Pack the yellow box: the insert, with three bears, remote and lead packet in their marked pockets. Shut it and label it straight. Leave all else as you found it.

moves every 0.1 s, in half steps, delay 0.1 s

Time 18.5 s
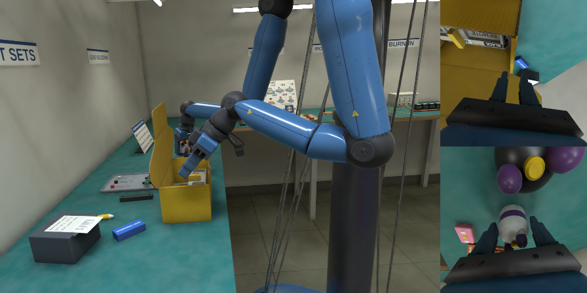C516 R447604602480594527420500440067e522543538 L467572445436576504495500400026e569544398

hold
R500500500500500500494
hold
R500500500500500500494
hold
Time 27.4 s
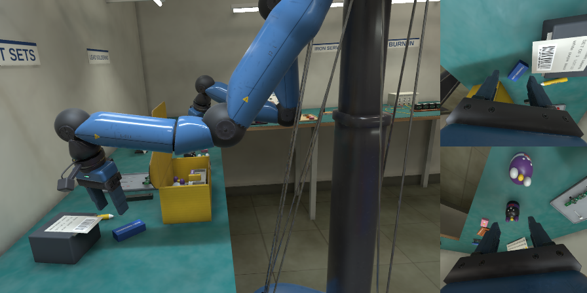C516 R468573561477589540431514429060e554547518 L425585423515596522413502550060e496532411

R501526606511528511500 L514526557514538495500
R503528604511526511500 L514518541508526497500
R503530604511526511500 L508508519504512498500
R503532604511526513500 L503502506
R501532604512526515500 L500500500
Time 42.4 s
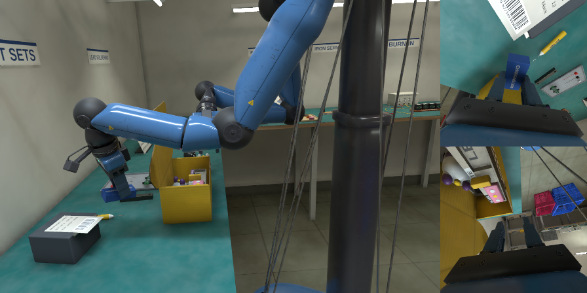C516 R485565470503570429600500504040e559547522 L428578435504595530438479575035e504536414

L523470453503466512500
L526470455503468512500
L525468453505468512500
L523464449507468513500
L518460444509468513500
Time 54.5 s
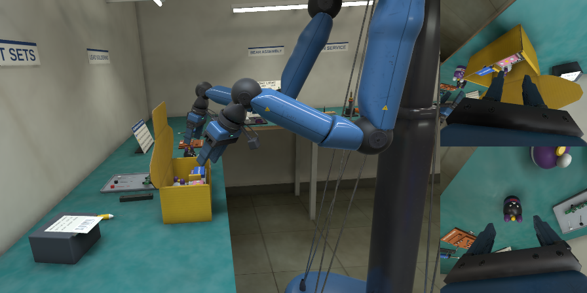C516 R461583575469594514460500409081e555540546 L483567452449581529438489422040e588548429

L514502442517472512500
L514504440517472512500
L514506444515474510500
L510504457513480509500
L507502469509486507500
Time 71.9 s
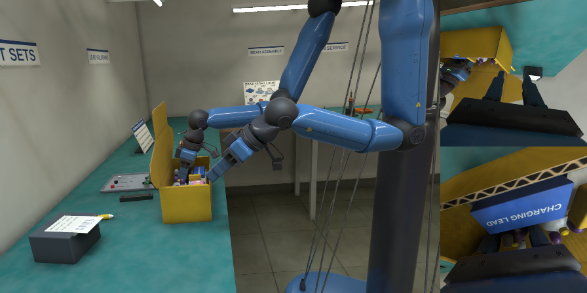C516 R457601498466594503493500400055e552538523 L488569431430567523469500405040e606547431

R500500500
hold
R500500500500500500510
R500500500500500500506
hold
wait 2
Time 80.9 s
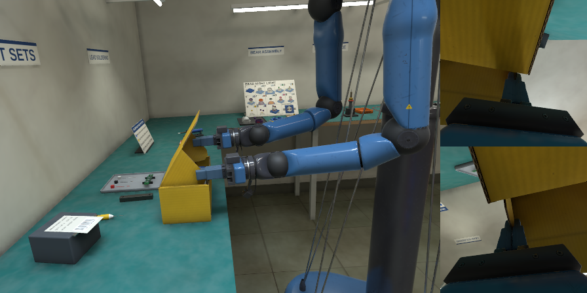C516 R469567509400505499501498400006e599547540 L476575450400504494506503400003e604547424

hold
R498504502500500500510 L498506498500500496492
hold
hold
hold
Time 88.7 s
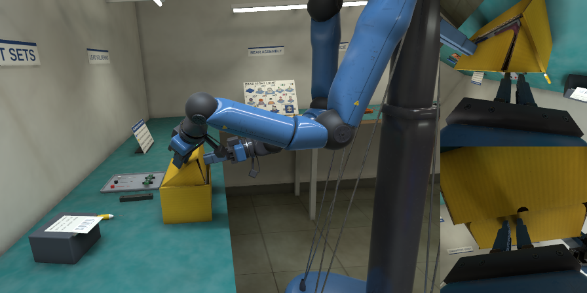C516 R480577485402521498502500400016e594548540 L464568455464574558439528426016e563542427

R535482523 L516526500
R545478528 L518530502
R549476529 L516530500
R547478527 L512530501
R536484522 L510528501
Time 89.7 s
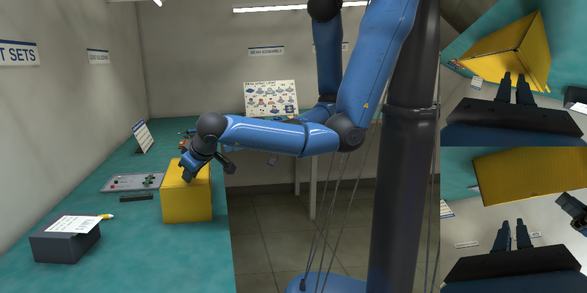C516 R496570495402521498502500400016e607545554 L469579456465574558438528426016e569544427

hold
hold
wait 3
R497500490489500491500 L506488499
R494500481478498482497 L510472499
R493498471469498473500 L510466499
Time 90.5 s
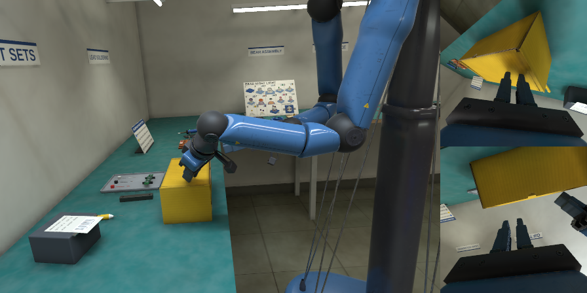C516 R496570493403525497502494400016e606545554 L470578456465574558439528426016e570545427

R494496462460500466500 L508472495500496498500
R494496458456500462500 L495494472498478496500
R492496459456502460500 L482520442497454494500
R493496456457504458500 L472536400497428494500
R495496454457504456496 L470538364497408494500
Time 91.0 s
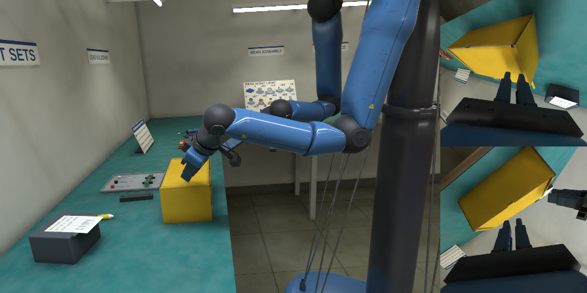C516 R493569483416552482492457410013e603546548 L469577446455576546460529413016e573545427

R495494456459506456500 L480532345500400502500
R495492456459508454500 L493526334503398510503
R497492456461508454500 L505514333504402518500
R497492456463510454500 L515504336505408526500
R495492456465512451500 L526496342504416534500
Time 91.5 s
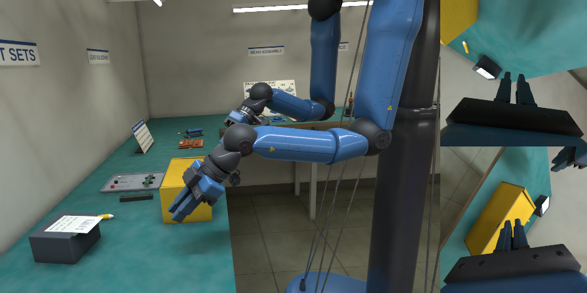C516 R492567470442572462462435434008e591548537 L466583402430571492544534417019e583547426

R496492458467512449503 L533488352504424540500
R498490458469512449503 L538480365505434544500
R498488458471512449503 L544478377503442546500
R498488458473512449503 L545478393505454548500
R498488458475512448495 L543478407505464550500
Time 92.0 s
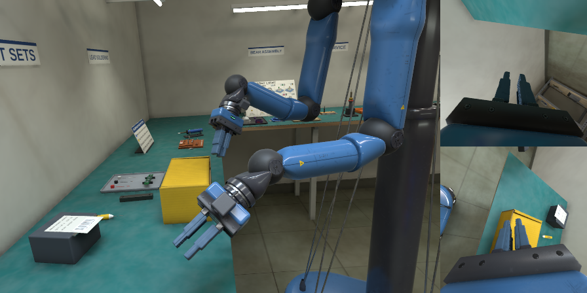C516 R491565459474578444426446460011e575546528 L476579365426544448566561457019e591548428

R498486458476512446500 L540484421507472548500
R496484458476510446500 L530482445509486547500
R496484460481510448500 L495448494504514558500
R496486464483510450497 L468418538501536566503
R499488472488506461500 L483452532512536553500
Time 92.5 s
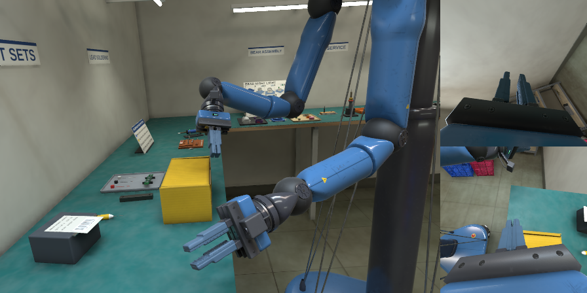C516 R490561447506570429404485477000e558541522 L480570353416508446530590467019e594548429

R498492484493504475500 L507506511526530534500
R499496492497502488500 L519542504534528519500
L517554508537528510500
R502500500500500500500 L513552511535524504500
L511540509528518499500
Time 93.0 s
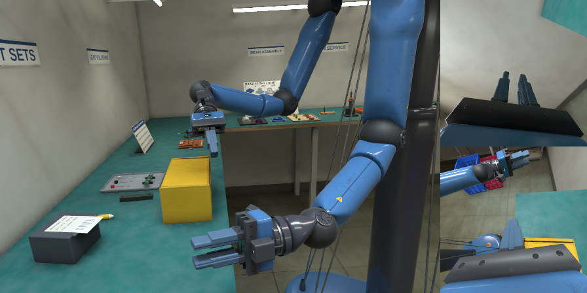C516 R490559444515565425402500480000e552538519 L482575357404497471500600490022e592548427

L507522505516510498500
L500506502
hold
hold
hold
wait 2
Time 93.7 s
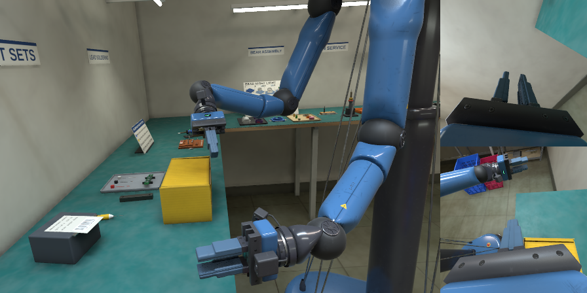C516 R490560444515565425402500480000e553538520 L483579358403500477500600500022e590548425

L502498500
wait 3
B501500496
B506501484
B512502468
B519503453
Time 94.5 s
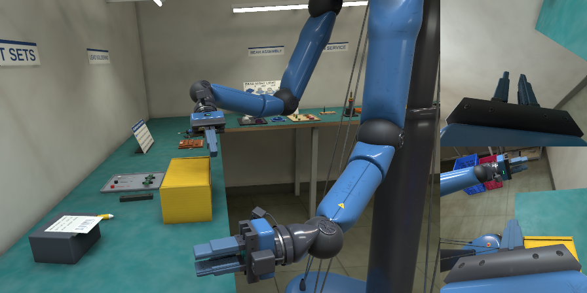C516 R489559446513565425402500482000e552538521 L480579360402500479500600500022e588548425

B523503442
B526503436
B526503434
B524503437
B521503445
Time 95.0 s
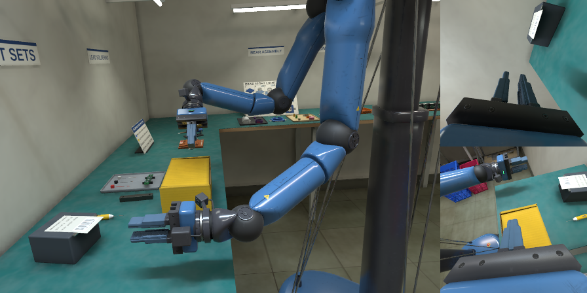C516 R470560473497565424400500505000e549538532 L442580392400500501500600500022e563548431

B517502457
B511502471
R502498498 B504501487
hold
hold
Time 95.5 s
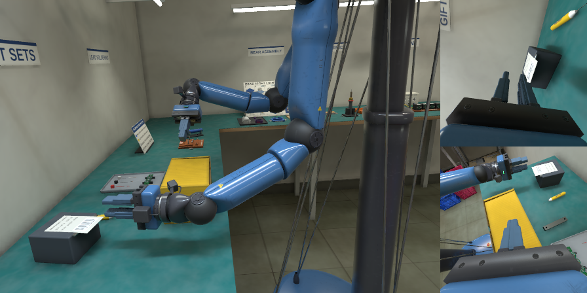C516 R462560493486564425402500519000e549538539 L423580416401500516500600500022e548548437

hold
hold
hold
L496528502
L496554502
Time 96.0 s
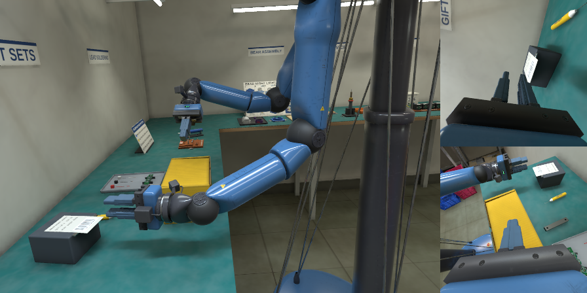C516 R463559492486565425402500519000e549538539 L424579415401500515500600500022e549548437

L498558500
L500550500
L500528500
L498508502
hold
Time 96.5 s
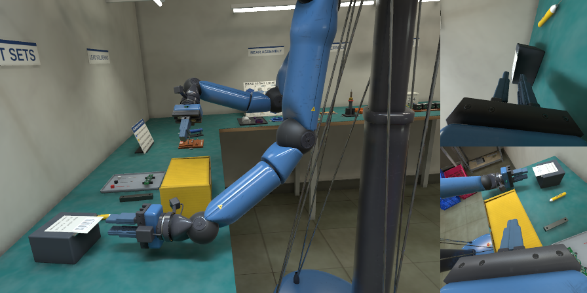C516 R462559492486565425402500519000e549538539 L423592416401500515500600500022e541547434

hold
L484498500498500500500
L466496502498500500496
L456496505
L458500506500500498492
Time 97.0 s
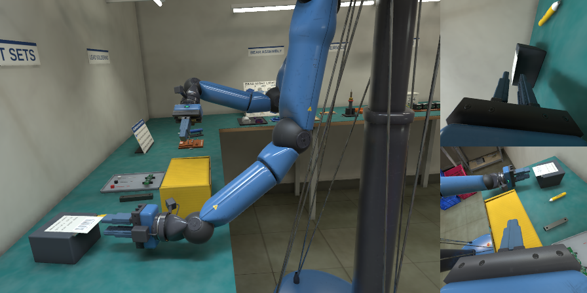C516 R463559492486565425402500519000e549538539 L419592416401500515500600499022e538546433

L462500506
L468500505
L482498504
hold
hold
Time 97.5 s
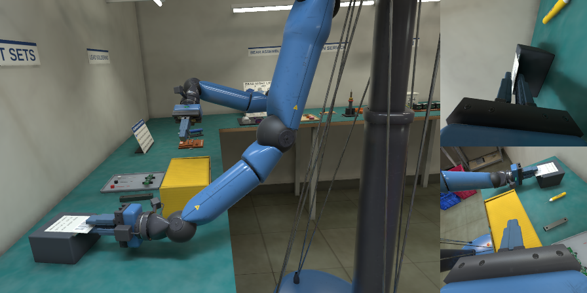C516 R462559492486565425402500519000e549538539 L410592418401501515500600499014e529544430

L502500500500500500486
hold
hold
hold
hold
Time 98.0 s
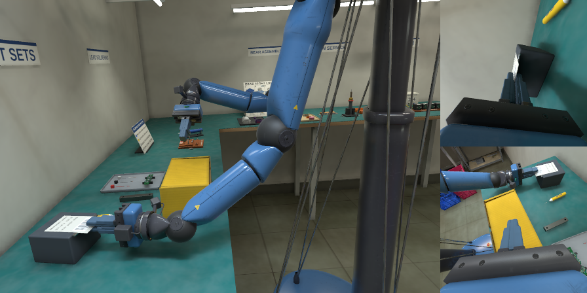C516 R462559492486565425402500519000e549538539 L410592418401501515501600499000e529544430

hold
hold
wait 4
L502500498
hold
hold
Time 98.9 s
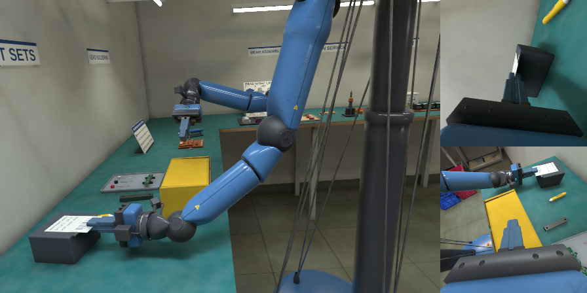C516 R462559492486565425402500519000e549538539 L410592418401501515501600500000e529544430

hold
L508482499
L514462497
L524448496
L526434499500500504500
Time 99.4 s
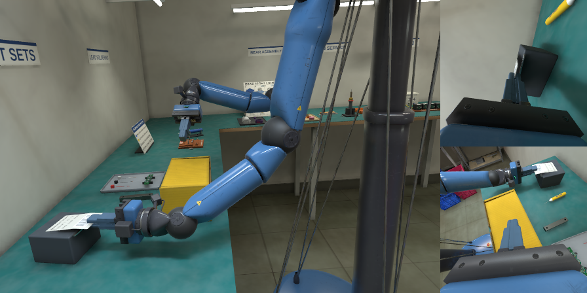C516 R462560492486565425402500519000e549538539 L412588417401501515501600500000e534545432

L518418518501500512500
L506408538502500522500
L497408553503498530500
L492414563504498534500
L503424570503498532500
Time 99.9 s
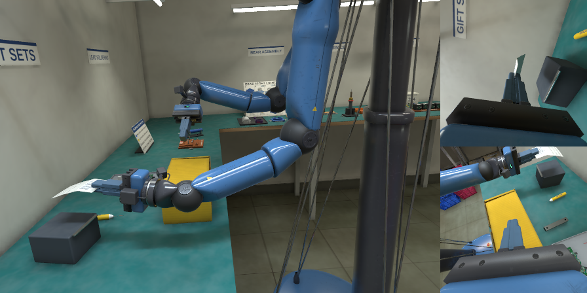C516 R462559492486565425402500519000e549538539 L415566424402486515486599501000e545547437

L522436574502496524500
L544458578501496512500
L562482576502496502500
L573500569501496494500
L577514562499496488500
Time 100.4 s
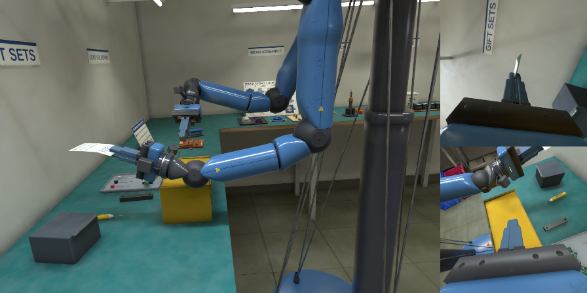C516 R462560492486565425402500519000e549538539 L423552445405470510470595503000e556548439

L572522553499496486500
L565522544501496486500
L563522542501496486500
L563524542499496486500
L563524542499496486500
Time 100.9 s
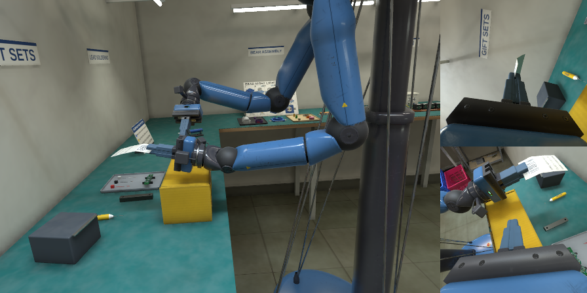C516 R462559492486565425402500519000e549538539 L443557459402483507483599502000e574545432

L569526545500496484500
L578530550500494482500
L580532552498492480500
L580532550498492480500
L565526542500494484500
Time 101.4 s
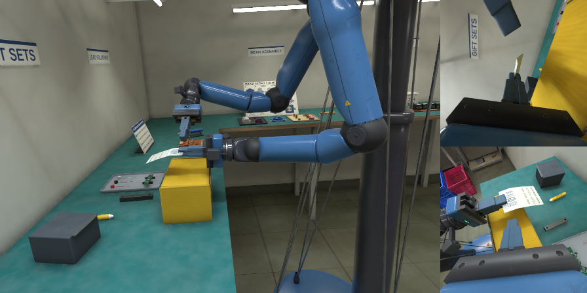C516 R462559492486565425402500519000e549538539 L464565473400499501499600500000e575542416

L547518531501496488500
L526510519499498494500
hold
hold
hold
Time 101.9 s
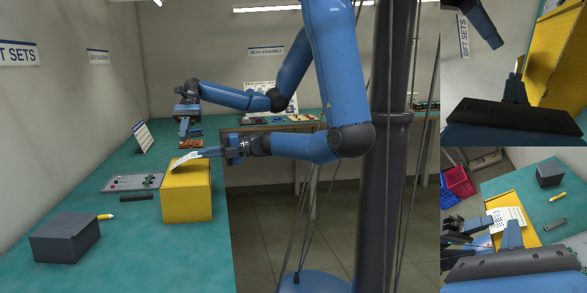C516 R462559492486565425402500519000e549538539 L475569480400509498509600500000e566542411

hold
hold
hold
hold
L500498500
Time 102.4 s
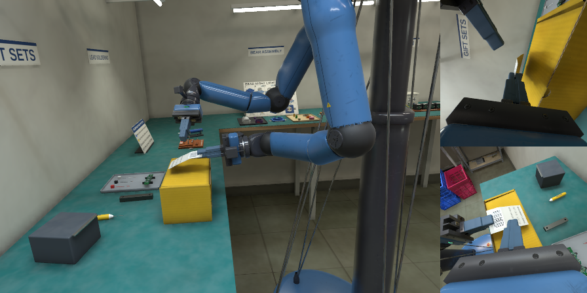C516 R462559492486565425402500519000e549538539 L475569480400509498509600500000e566542411

hold
hold
R492516481 L504514500500498500500
R484536457 L508528499500496500500
R478550440500498500500 L506532499
R473558434 L502532498
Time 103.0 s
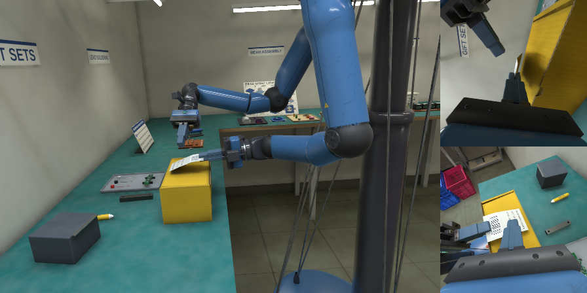C516 R460565486486564425402500518000e548537537 L476573480400508497508600500000e565543412

R479560452 L500530498
R489554475 L500524500
R497540490 L502514502
R502526498
R502512502
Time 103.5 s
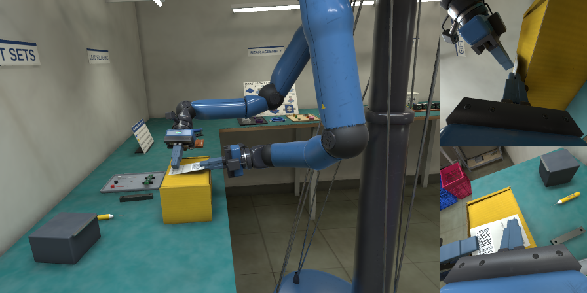C516 R456579476487564425402500518000e543534533 L476579479400508497508600500000e564544414

hold
R500504500
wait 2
L500498500
L500496500500500500510
L500496500500500500508
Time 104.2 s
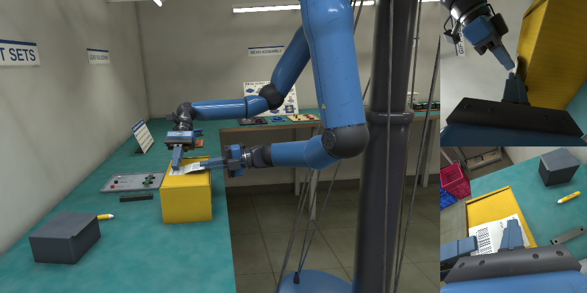C516 R456579477486564425402500518000e543534533 L476579480400509496509600500000e564544414

hold
hold
hold
hold
L504502500
